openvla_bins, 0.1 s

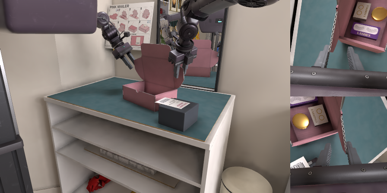R 152 -102 839, 1 68 73, 84 -40 36, 33. L -67 -173 1060, 59 80 16, -51 51 -69, 38. Base. Camera 343, 1 -95 -32

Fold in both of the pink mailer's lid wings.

128 128 128 128 128 127 0 128 128 128 128 129 128 13 128 128 128
